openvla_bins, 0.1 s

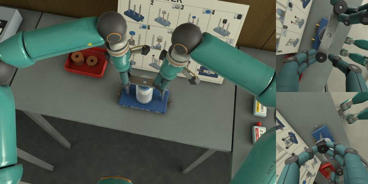R 85 -33 824, -12 38 92, -63 68 -37, 19, tips 0 -18 144, 12 18 146, -12 18 146. L -36 -53 832, 11 43 90, 10 89 -44, 31, tips 0 25 145, 12 -24 147, -12 -23 146. Base. Camera 905, 0 -41 -91

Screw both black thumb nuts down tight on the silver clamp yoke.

128 128 128 123 145 166 8 128 128 128 128 128 128 128 128 128 128 128 128 122 110 90 68 128 128 128 128 128 128 128 128 128 128 128 128
